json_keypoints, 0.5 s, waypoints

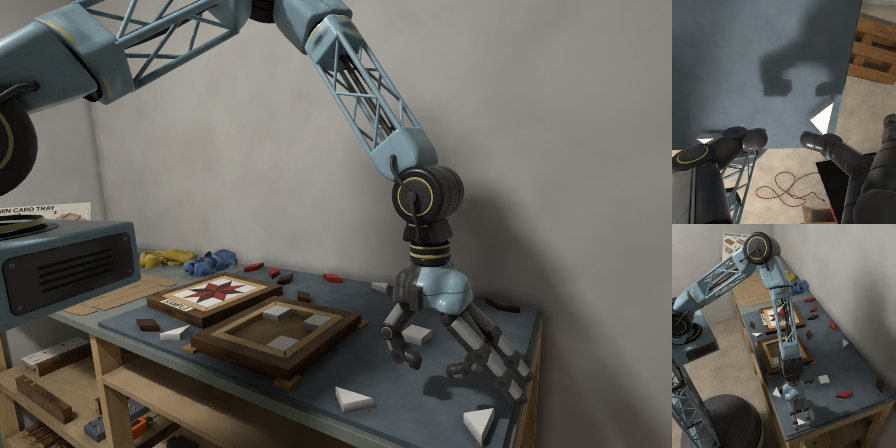R 379 -471 85, -1 -3 -100, -24 -97 3, 39, tips 0 -32 158, 30 124 157, 0 30 160, -30 125 157. Base. Camera -181 -535 420, 92 36 -17, 36 -93 -4
{"arm": {"points": [380.3, -467.1, 205.0, 385.8, -442.2, 84.0, 371.7, -499.5, 86.0], "thumb": [0.0, -32.2, 157.9], "index": [30.3, 124.3, 157.0], "middle": [0.0, 30.2, 160.3], "ring": [-30.3, 124.7, 156.9]}, "base": [0.0, 0.0, 0.000]}

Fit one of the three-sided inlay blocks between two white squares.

{"arm": {"points": [362.7, -529.9, 178.2, 368.9, -506.6, 57.0, 354.3, -563.4, 59.6], "thumb": [0.0, -32.0, 158.4], "index": [30.3, 124.3, 157.2], "middle": [0.0, 30.3, 160.7], "ring": [-30.3, 125.1, 157.2]}, "base": [0.1, 0.0, 0.000]}
